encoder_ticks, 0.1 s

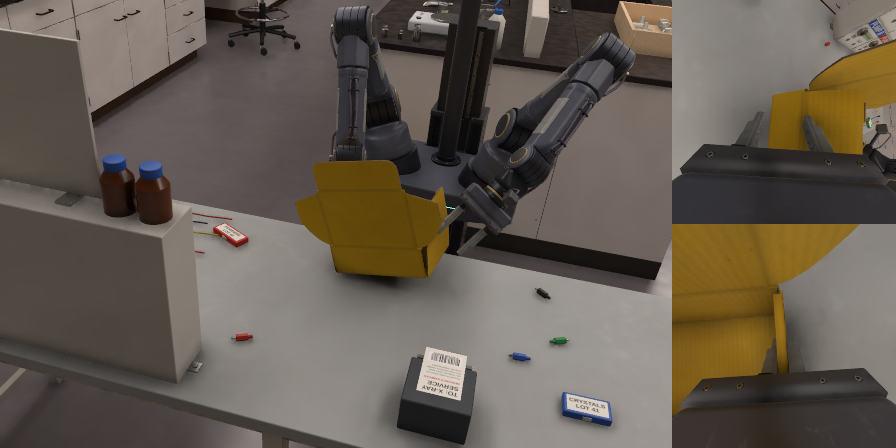R joints -20 40 -18 115 -11 -4 24, 521 -118 27, 51 20 -84, -8 -96 -27, 9. L joints 19 27 21 107 20 21 -20, 540 127 143, 46 -54 -70, -7 -81 58, 56. Torso joints 470. Base. Camera 1730 268 893, -80 -28 -53, -36 93 5
1819,2508,1845,3361,1923,2000,2321,9,2263,2358,2288,3268,2279,2282,1823,56,470,0,0,2048

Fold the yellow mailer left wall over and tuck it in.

1680,2550,1722,3350,1964,2023,2331,0,2160,2366,2210,3281,2226,2235,1887,56,470,0,0,2048
